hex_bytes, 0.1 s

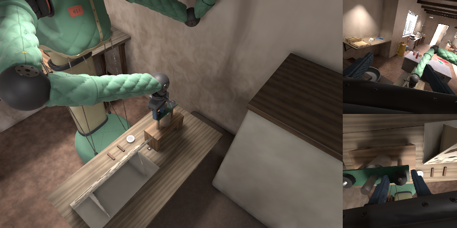R -15 832 706, 0 100 0, -52 0 -85, 48. L 293 229 1036, -22 7 -97, -98 0 22, 110. Camera 1084, 5 76 65, 100 -6 0

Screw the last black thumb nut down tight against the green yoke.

8007FF8007F68015689138008007FF800800800000
